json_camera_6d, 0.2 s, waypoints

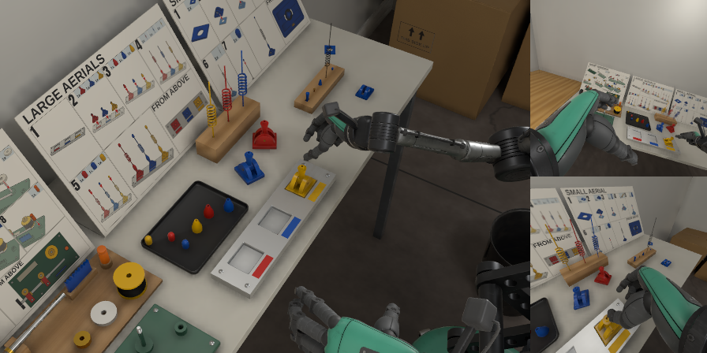R 90 -63 1343, -58 52 63, 2 -76 65, 22, tips 15 21 124, 15 73 126, 7 43 73, -10 40 65, -21 39 58. L 101 159 800, -4 -25 97, 98 15 8, 96, tips 15 12 123, 21 -106 124, 4 -106 125, -13 -107 122, -28 -104 102. Base. Camera 1081, 0 -65 -76
{"right": {"position": [0.090, -0.063, 1.343], "rotation": [-0.814, -0.391, -0.429, 0.025, -0.762, 0.647], "gripper": 0.022, "thumb": [0.015, 0.021, 0.124], "index": [0.015, 0.073, 0.126], "middle": [0.007, 0.043, 0.073], "ring": [-0.010, 0.040, 0.065], "little": [-0.021, 0.039, 0.058]}, "left": {"position": [0.101, 0.159, 0.800], "rotation": [0.170, -0.956, -0.241, 0.985, 0.154, 0.084], "gripper": 0.096, "thumb": [0.015, 0.012, 0.123], "index": [0.021, -0.106, 0.124], "middle": [0.004, -0.106, 0.125], "ring": [-0.013, -0.107, 0.122], "little": [-0.028, -0.104, 0.102]}, "base": [0.000, 0.000, 0.000]}

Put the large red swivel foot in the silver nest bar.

{"right": {"position": [0.075, -0.091, 1.376], "rotation": [-0.771, -0.424, -0.474, 0.016, -0.758, 0.652], "gripper": 0.027, "thumb": [0.015, 0.018, 0.125], "index": [0.015, 0.076, 0.125], "middle": [0.006, 0.044, 0.074], "ring": [-0.010, 0.040, 0.066], "little": [-0.022, 0.039, 0.060]}, "left": {"position": [0.101, 0.159, 0.801], "rotation": [0.170, -0.956, -0.240, 0.985, 0.154, 0.084], "gripper": 0.096, "thumb": [0.015, 0.012, 0.123], "index": [0.021, -0.106, 0.124], "middle": [0.004, -0.106, 0.125], "ring": [-0.013, -0.107, 0.122], "little": [-0.028, -0.104, 0.102]}, "base": [0.000, 0.000, 0.000]}
